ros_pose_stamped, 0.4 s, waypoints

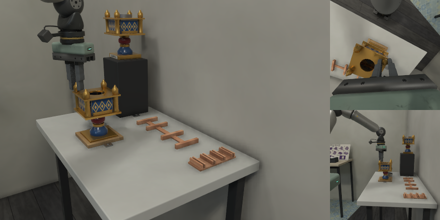R 482 215 157, 0 0 -100, -51 86 0, 16. Base. Camera 230 -583 357, 55 77 -32, 82 -57 1
pose: {position: {x: 0.4817, y: 0.2150, z: 0.1571}, orientation: {x: -0.264, y: 0.964, z: 0.000, w: 0.001}}
gripper: {position: 0.0163}
base: {forward: 0.0000, left: 0.0000, turn_left: 0.000}

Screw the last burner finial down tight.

pose: {position: {x: 0.4815, y: 0.2152, z: 0.1561}, orientation: {x: -0.258, y: 0.966, z: 0.000, w: 0.000}}
gripper: {position: 0.0264}
base: {forward: -0.0002, left: 0.0000, turn_left: 0.000}
